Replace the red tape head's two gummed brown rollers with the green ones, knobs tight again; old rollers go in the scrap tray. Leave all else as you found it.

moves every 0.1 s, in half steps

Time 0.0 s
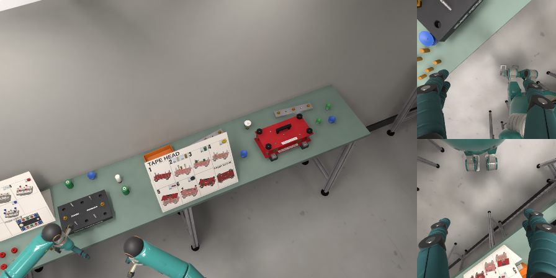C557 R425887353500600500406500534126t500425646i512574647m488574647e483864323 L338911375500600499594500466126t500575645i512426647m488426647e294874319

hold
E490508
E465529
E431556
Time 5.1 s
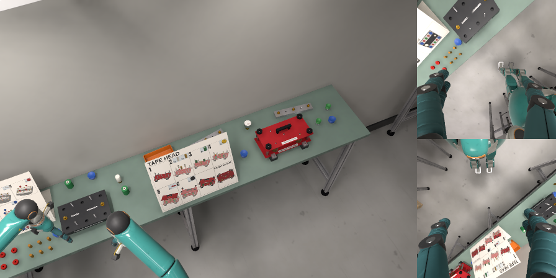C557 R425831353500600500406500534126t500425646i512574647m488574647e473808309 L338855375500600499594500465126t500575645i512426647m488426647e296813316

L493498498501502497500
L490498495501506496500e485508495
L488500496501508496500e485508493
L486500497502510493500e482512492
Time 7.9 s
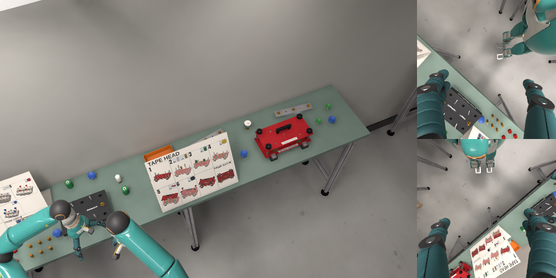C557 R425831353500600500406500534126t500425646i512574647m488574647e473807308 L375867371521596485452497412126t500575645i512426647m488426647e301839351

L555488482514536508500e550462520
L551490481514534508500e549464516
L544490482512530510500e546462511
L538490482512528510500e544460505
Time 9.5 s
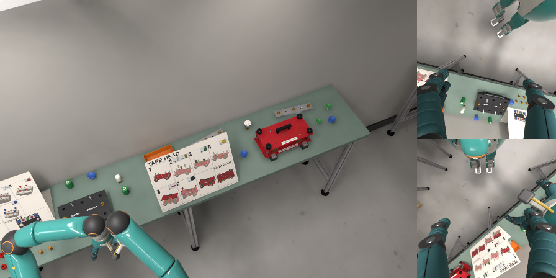C557 R425831354500600500406500534126t500425646i512574647m488574647e473807308 L395862364500600500417500444126t500575645i512426647m488426647e323820354

hold
R500500500500502500500 L500500500
R500502500502504499500
R500506500501508497500
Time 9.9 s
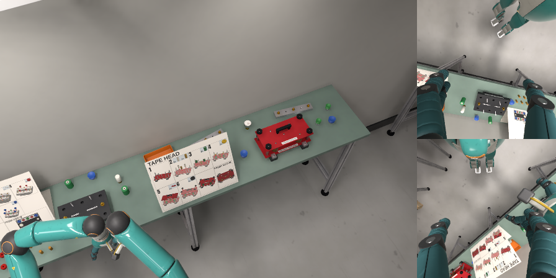C557 R425831353500600500406500535126t500425646i512574647m488574647e473807308 L395862364500600500417500444126t500575645i512426647m488426647e323820354

R499508498502512495500
R499510498504514494500
R500510500506516493500
R501514502506522493500
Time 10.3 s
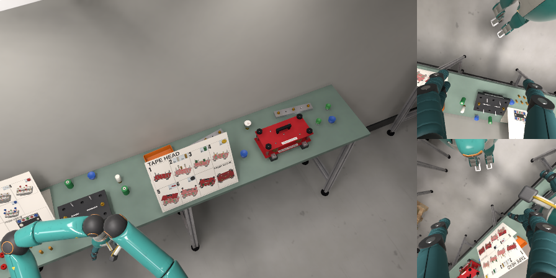C557 R425833353504600503411503545126t500425646i512574647m488574647e473806307 L395862364500600500417500444126t500575645i512426647m488426647e323820354

R501516502508526493500
R502516506512528493500
R502512512519530495500
R506506521527534499500e513484483
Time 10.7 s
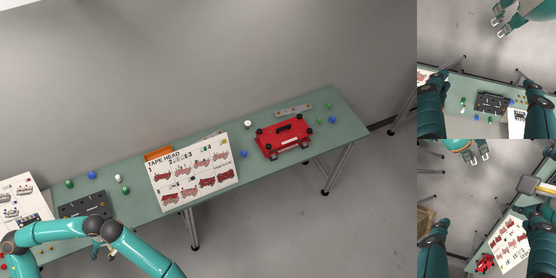C557 R426836355511599511422502563126t500425646i512574647m488574647e474805306 L395862364500600500417500444126t500575645i512426647m488426647e323820354

R508496533537536503500e518480472
R509486543546536509500
R507474549552536515500
R505464547557532522500
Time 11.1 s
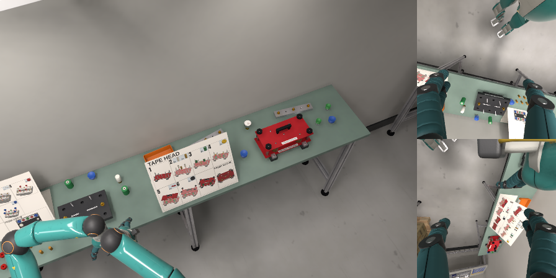C557 R427833364512592539443474578126t500425646i512574647m488574647e479802301 L395862364500600500417500444126t500575645i512426647m488426647e323820355

R502456546558528526500
R498448541560524531500e537486461
R493442532560516536500e536486459
R485438518557508539500e539488456
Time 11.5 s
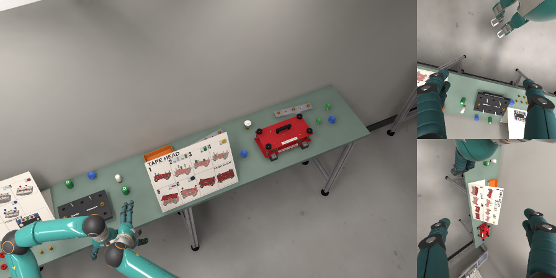C557 R427824373505572569464437568126t500425646i512574647m488574647e486799293 L395862364500600500417500444126t500575645i512426647m488426647e323820355

R477436506553502545500e540490453
R468434493549492548500e539492454
R461442476543484548500e541498455
R452448456536474546500e540498451
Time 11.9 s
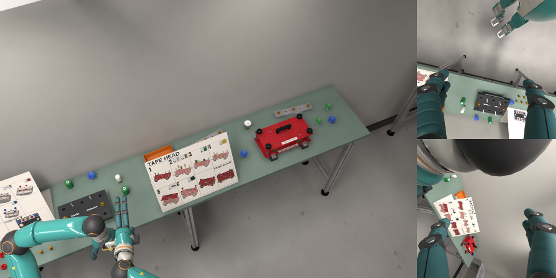C557 R420807373482535592493406534126t500425646i512574647m488574647e494797283 L395862364500600500417500444126t500575645i512426647m488426647e323820354

R446462439529466545500e540502451
R441472419520458542500e539504450
R437490404509450537500e540508451
R434494401507442530500e535510462
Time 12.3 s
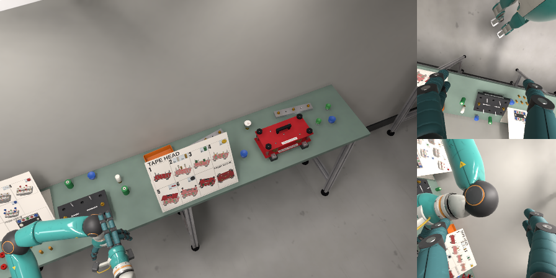C557 R406801357448510585515403521126t500425646i512574647m488574647e502798272 L395862364500600500417500444126t500575645i512426647m488426647e323821355

R434492418507438519500e527514486
R441490438508440505500e518516508
R452498451509442497500e514518520
R463510452509444488500
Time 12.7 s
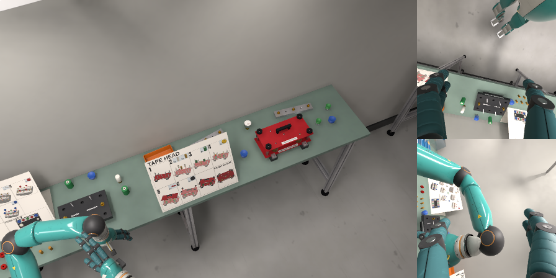C557 R393799340417501555512403521126t500425646i512574647m488574647e506800272 L395862364500600500417500444126t500575645i512426647m488426647e323820355

R478532453506448481500e511520526
R492546454504452475500e511520526
R505564462501458468500e513520523
R519576470498464460500e508516521
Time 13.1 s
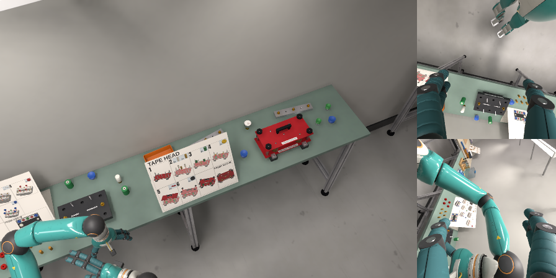C557 R390807331405514527491402519126t500425646i512574647m488574647e509804276 L395862363500600500417500444126t500575645i512426647m488426647e323820354

R534588481495470457500e509518520
R546590487495474453500e507516519
R558594496495482451500e509518518
R568592505494488449500e505514515
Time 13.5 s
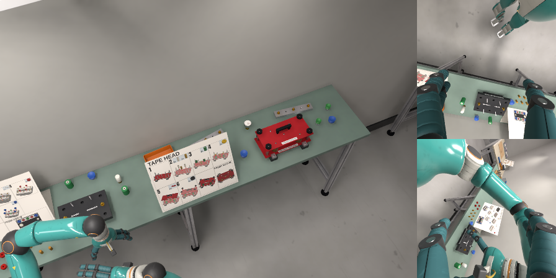C557 R400830326413549504452414517126t500425646i512574647m488574647e511808281 L395862364500600500417500444126t500575645i512426647m488426647e323821355

R576586510492494448500e505512513
R583584519492498448500e506516517
R587572522494502449500e505514515
R589566523493506451500e505514515
